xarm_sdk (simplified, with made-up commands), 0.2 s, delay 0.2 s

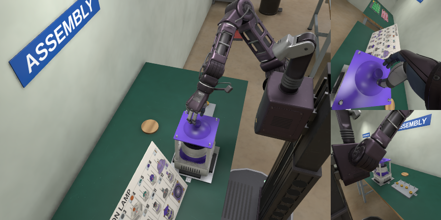R 347 125 301, 0 -1 -100, 40 92 -1, 40, tips 12 14 104, 20 66 106, 5 66 106, -9 34 55, -18 33 49. Base. Camera 217 812 1124, 24 -62 -74, -95 -32 -3
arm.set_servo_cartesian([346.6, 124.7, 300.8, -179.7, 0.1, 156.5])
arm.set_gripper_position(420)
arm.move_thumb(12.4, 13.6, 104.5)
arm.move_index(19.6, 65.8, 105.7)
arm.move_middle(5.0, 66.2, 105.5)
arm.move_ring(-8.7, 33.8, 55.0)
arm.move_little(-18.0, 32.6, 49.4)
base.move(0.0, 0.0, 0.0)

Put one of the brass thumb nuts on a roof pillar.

arm.set_servo_cartesian([358.3, 62.3, 302.4, -179.8, 0.1, 168.9])
arm.set_gripper_position(415)
arm.move_thumb(12.2, 13.3, 104.4)
arm.move_index(19.6, 64.8, 105.7)
arm.move_middle(5.0, 65.2, 105.5)
arm.move_ring(-8.7, 34.1, 55.3)
arm.move_little(-17.8, 32.5, 50.1)
base.move(0.0, 0.1, 0.0)
